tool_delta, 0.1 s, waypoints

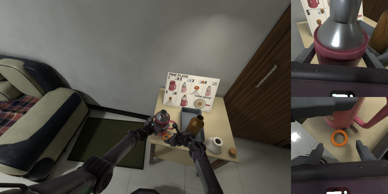R 174 837 362, -28 86 42, 83 0 55, 78. L 115 765 458, 68 31 66, 70 0 -72, 105. Base. Camera 904, 0 74 67, 100 0 0

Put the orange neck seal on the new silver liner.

R500499521 L501500500500501499489 B500500500
